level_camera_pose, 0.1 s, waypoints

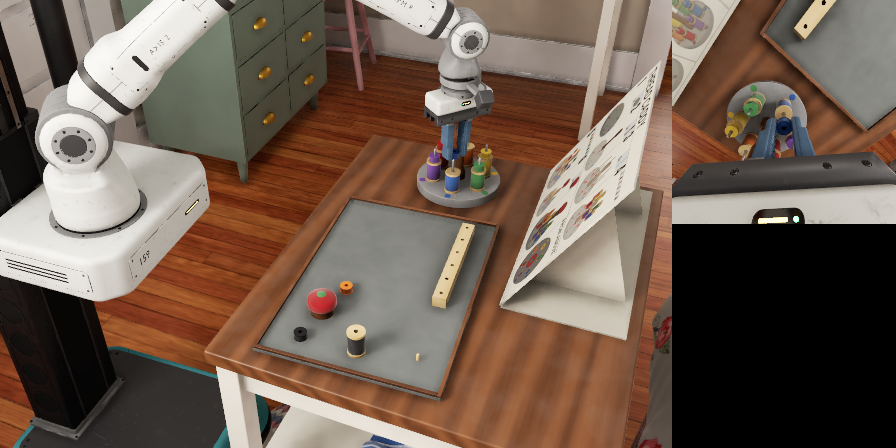R 196 707 1166, 0 100 0, -91 0 -41, 19. Base. Camera 1595, -2 60 80, 100 3 0
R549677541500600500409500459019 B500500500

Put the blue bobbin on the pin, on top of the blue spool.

R549681541500600500409500459014
